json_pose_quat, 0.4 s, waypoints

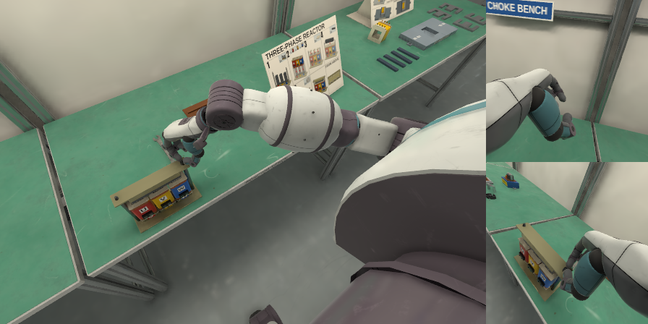R 538 -122 929, -8 18 -98, 89 45 1, 0, tips 26 45 133, 27 72 137, 9 56 78. L 758 482 1143, 52 -52 -67, -84 -44 -32, 18, tips 24 -31 134, 25 -86 135, 8 -54 93. Base. Camera 128 -39 1500, 45 -32 -83, -58 -82 0
{"right": {"position": [0.538, -0.122, 0.929], "rotation": [0.081, -0.522, -0.847, -0.055], "gripper": 0.000, "thumb": [0.026, 0.045, 0.133], "index": [0.027, 0.072, 0.137], "middle": [0.009, 0.056, 0.078]}, "left": {"position": [0.758, 0.482, 1.143], "rotation": [0.069, 0.748, -0.527, 0.399], "gripper": 0.018, "thumb": [0.024, -0.031, 0.134], "index": [0.025, -0.086, 0.135], "middle": [0.008, -0.054, 0.093]}, "base": [0.000, 0.000, 0.000]}

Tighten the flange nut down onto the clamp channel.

{"right": {"position": [0.536, -0.127, 0.925], "rotation": [0.076, -0.603, -0.792, -0.060], "thumb": [0.027, 0.061, 0.124], "index": [0.031, 0.053, 0.125]}, "left": {"position": [0.758, 0.480, 1.144], "rotation": [0.069, 0.748, -0.528, 0.398]}}
